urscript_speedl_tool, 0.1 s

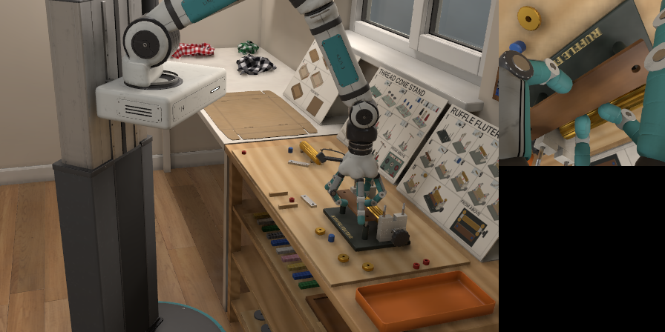R 294 711 1396, 2 100 -1, 96 -2 27, 40, tips 0 -29 132, 104 -34 137, 15 22 132, -15 22 133, -113 -37 129. Base. Camera 792, 1 40 92, 100 -3 0

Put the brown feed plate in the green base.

speedl(in_tool([0.002, 0.003, 0.018, 0.00, 0.00, 0.00]), a=5)
rq_move(215)
set_thumb([0.000, 0.000, 0.000])
set_index([0.000, 0.000, 0.000])
set_middle([0.000, 0.000, 0.000])
set_ring([0.000, 0.000, 0.000])
set_little([0.000, 0.000, 0.000])
set_base([0.000, 0.000, 0.00])
